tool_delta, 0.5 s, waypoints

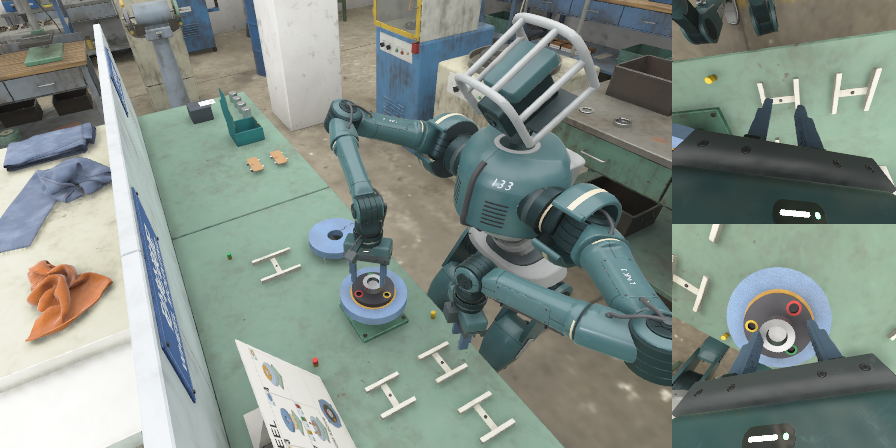R 32 766 707, -2 100 -9, -96 1 27, 62. L 233 810 555, -1 100 -1, 11 -1 -99, 32. Base. Camera 912, -4 63 77, 100 6 0

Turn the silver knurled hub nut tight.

R494545505499500500499 L499500500500500500500 B500500500
